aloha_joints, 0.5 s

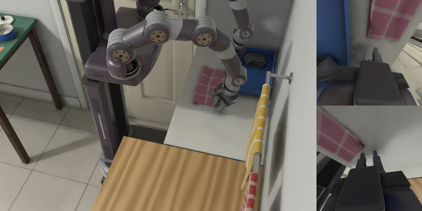R joints -15 60 26 67 7 44 -43, 433 -67 831, -30 0 -95, 76 -60 -24, 24. L joints 7 61 19 77 -3 40 -94, 428 241 831, -31 0 -95, -95 1 31, 24. Torso joints 790. Base. Camera 504 -1157 2070, -20 63 -75, 96 26 -4
[0.119, 1.072, 0.331, 1.344, -0.053, 0.706, -1.649, 0.26, -0.270, 1.049, 0.448, 1.167, 0.117, 0.771, -0.756, 0.25, 0.790, 0.000, 0.000, 0.000]

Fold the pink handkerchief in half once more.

[0.154, 0.859, 0.390, 1.533, -0.006, 0.566, -1.536, 0.29, -0.154, 0.731, 0.568, 1.465, 0.067, 0.602, -0.683, 0.25, 0.790, 0.000, 0.000, 0.000]
